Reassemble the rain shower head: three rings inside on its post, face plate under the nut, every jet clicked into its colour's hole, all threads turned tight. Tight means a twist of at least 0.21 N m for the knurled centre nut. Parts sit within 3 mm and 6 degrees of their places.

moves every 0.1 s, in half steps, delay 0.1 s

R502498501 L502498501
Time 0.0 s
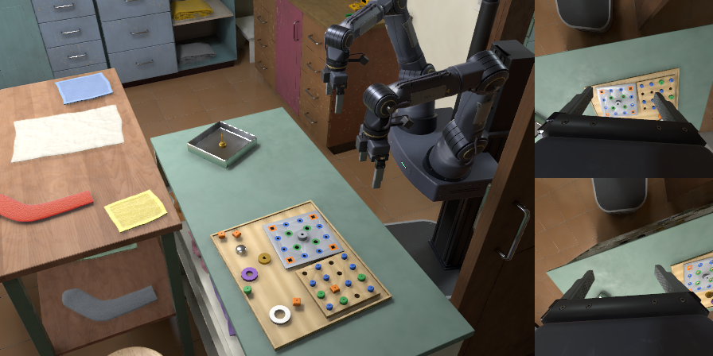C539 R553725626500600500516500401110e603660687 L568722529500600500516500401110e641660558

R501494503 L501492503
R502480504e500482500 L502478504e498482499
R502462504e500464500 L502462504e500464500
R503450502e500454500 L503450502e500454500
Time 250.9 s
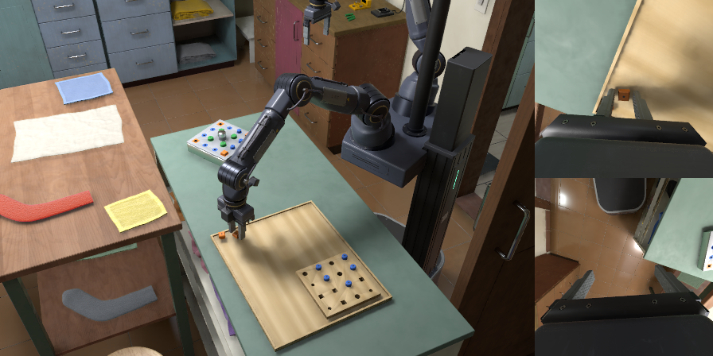C539 R545712724500600500433500426110e623648723 L474782528500600500572500431032e517686583

hold
L502498501500500500468
hold
hold
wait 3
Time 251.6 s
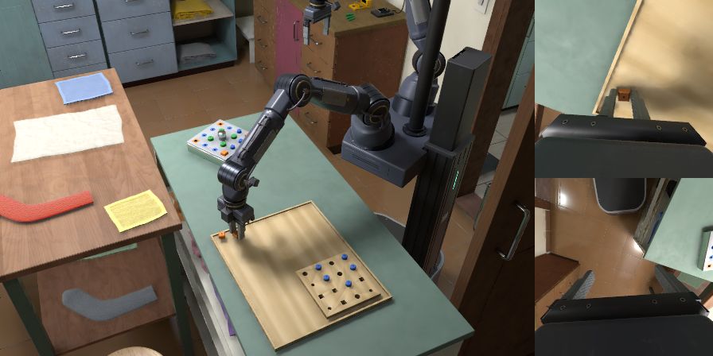C539 R545712724500600500433500426110e623648723 L474782528500600500572500431019e517687583

hold
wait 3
L504486499
L504472501
L500454506
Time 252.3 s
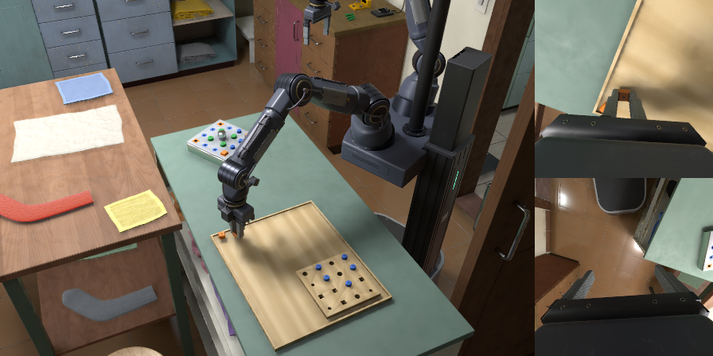C539 R545712724500600500433500426110e623648723 L474779528500600500572500431019e518685583

L496444518
L486440542e502464537
L477448568500498500500
L467466590500496500500
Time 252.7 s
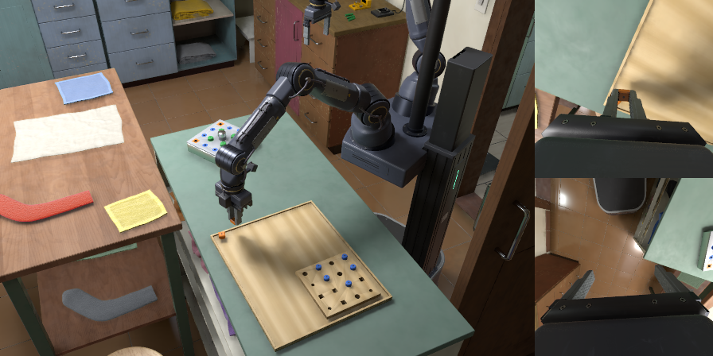C539 R545712724500600500433500426110e623648723 L471768536500600500573500431019e519678590

L467482599
L465494604500496500500
L464496606
L462498605500496500500
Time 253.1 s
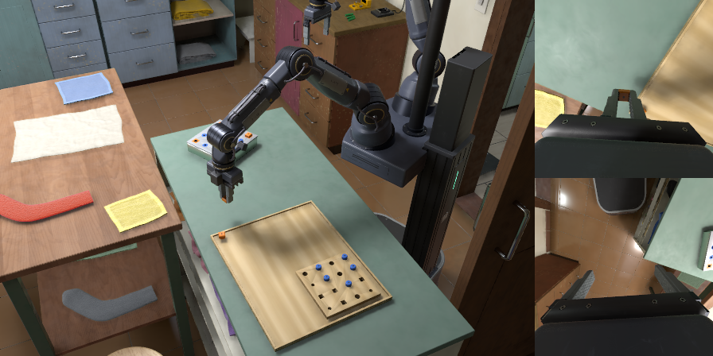C539 R545712724500600500433500426110e623648723 L463766557500600500574500433019e518672601

L463498604
L463498604502496501500
L464498600502496501500
L464498600500496500500
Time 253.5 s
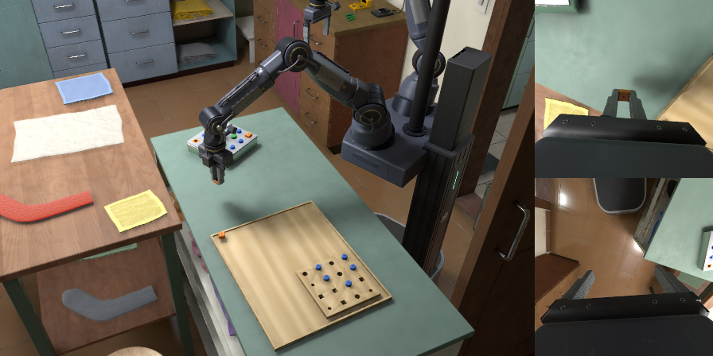C539 R545712724500600500433500426110e623648723 L455766579500600500576500435019e517671610

L465498604500496500500
L465496604500496500500
L465498602500496500500
L464498602502496501500
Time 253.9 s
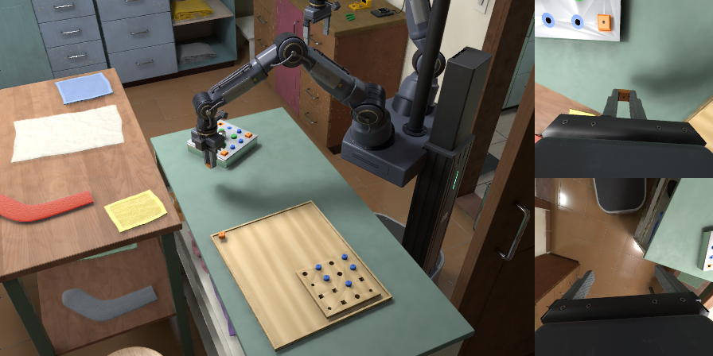C539 R545712724500600500433500426110e623648723 L448766598500600500578500437019e515672618

L463498604
L463498604500498500500
L463498604499498502500
L464498602499496502500
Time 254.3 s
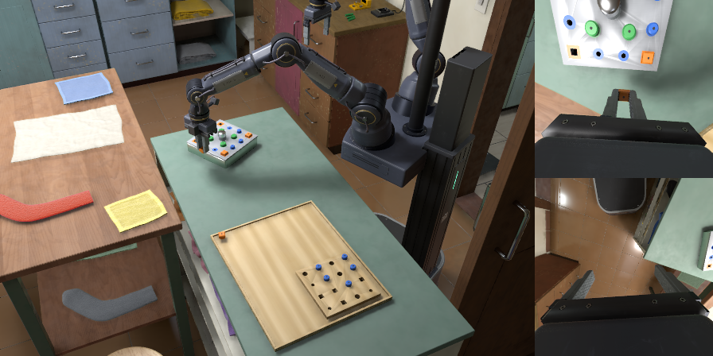C539 R545712724500600500433500426110e623648723 L438766622500600500579500439019e511678630

L466500600
L469510591
L473518580
L483522549502500501500
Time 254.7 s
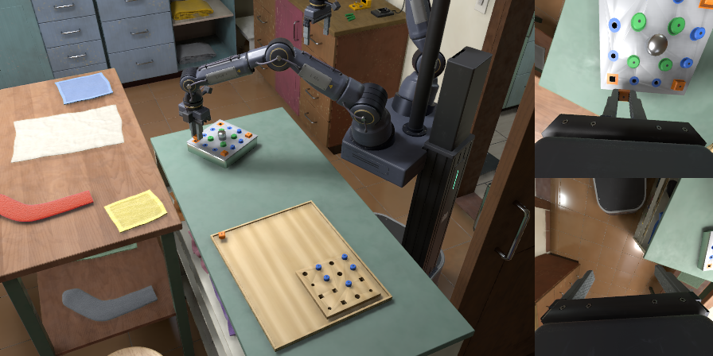C539 R545712724500600500433500426110e623647723 L431768641500600500580500440019e507688639

L492518523
L500510506
hold
hold
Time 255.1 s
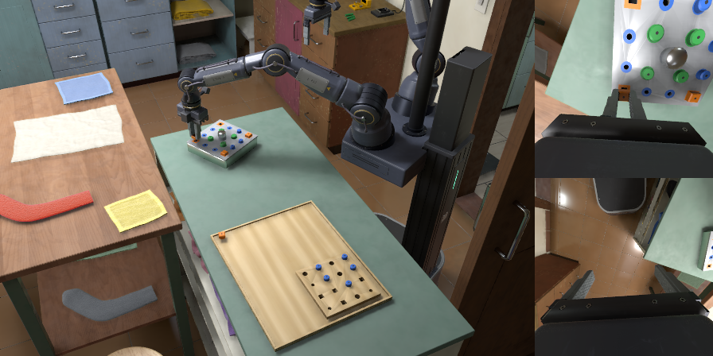C539 R545712724500600500433500426110e623647723 L430771644500600500580500440019e506691640

L502498501
hold
hold
L504504499
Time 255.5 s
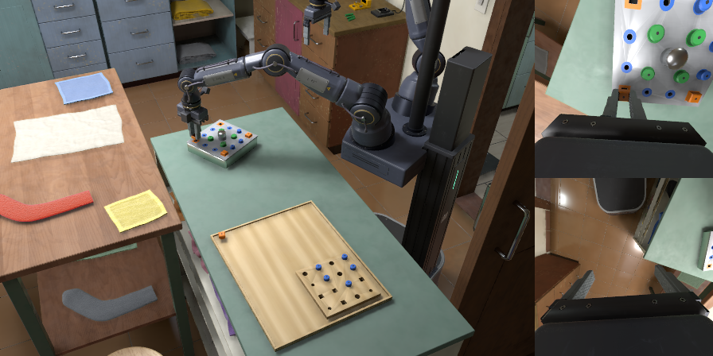C539 R545712724500600500433500426110e623647723 L430772644500600500580500440019e506691640

L504510499
L504516499
L504518501
L504522499
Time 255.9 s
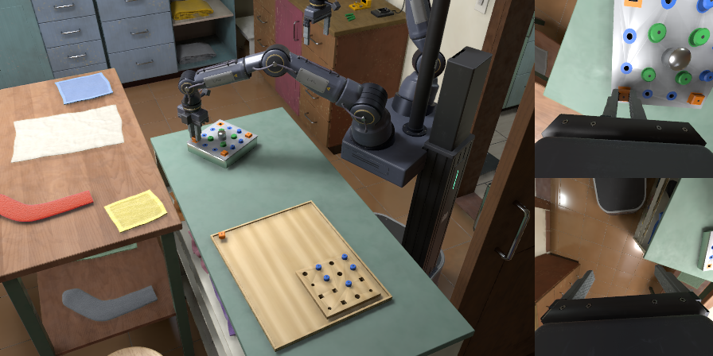C539 R545712724500600500433500426110e623647723 L430774644499600501580501440019e505692640

R502500501 L503528499
L503534499
L503538499
L503538499
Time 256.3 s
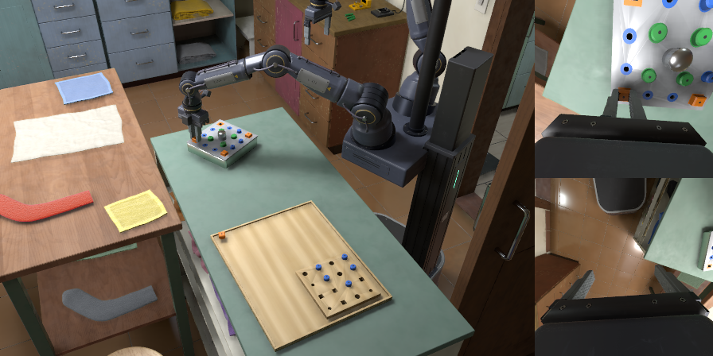C539 R545712725500600500433500426110e623648723 L430775644499600500580501440019e505693640

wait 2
L503522499
L503512499
L503504499
L503496499
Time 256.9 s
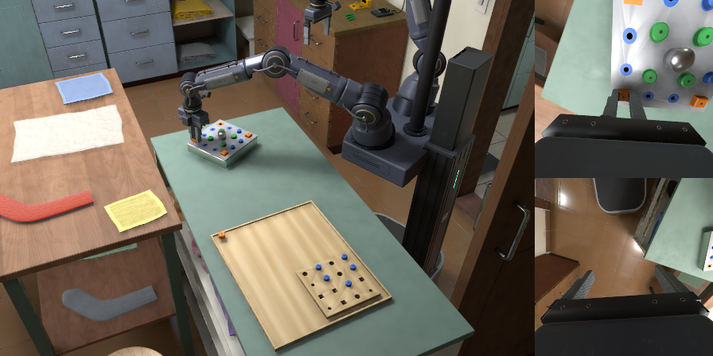C539 R545713725500600500433500426110e623648723 L430775644499600500580501440019e505693640

L503494499
hold
hold
hold
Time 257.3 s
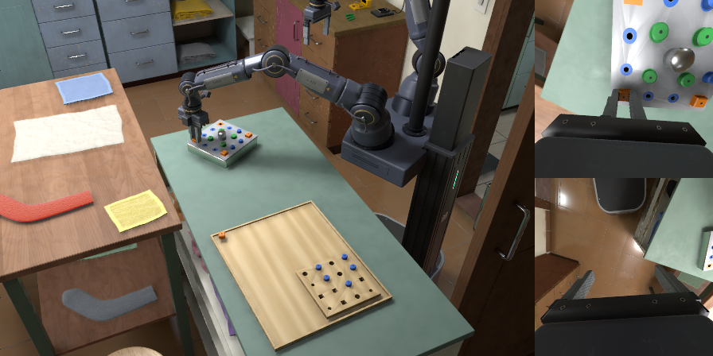C539 R545712725500600500433500426110e623648723 L430775644500600500580501440019e505693640

L502494501500500500511
hold
hold
hold
L504498499
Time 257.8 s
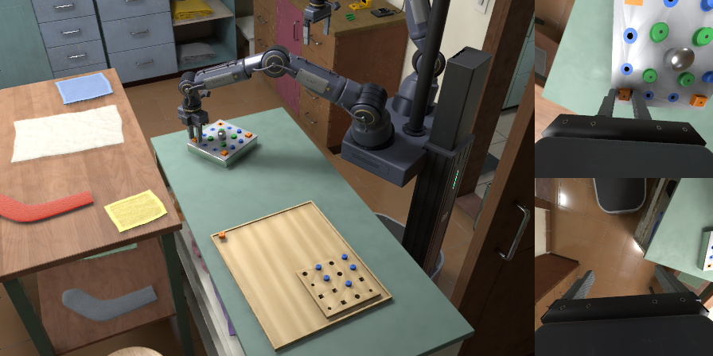C539 R545712725500600500433500426110e623647723 L430775644500600500580500440030e505693640

hold
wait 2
L502484501
L503472497
L508470484
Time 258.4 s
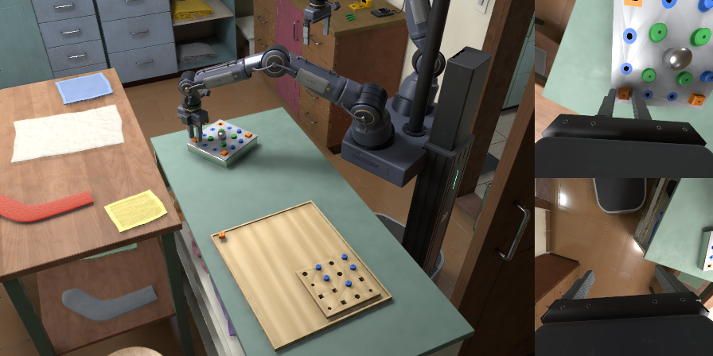C539 R545712725500600500433500426110e623647723 L430772644500600500580500440030e506691640

L515476463
L522484436500492500500
L528490410500486500500
L531496396500480500500e512470466
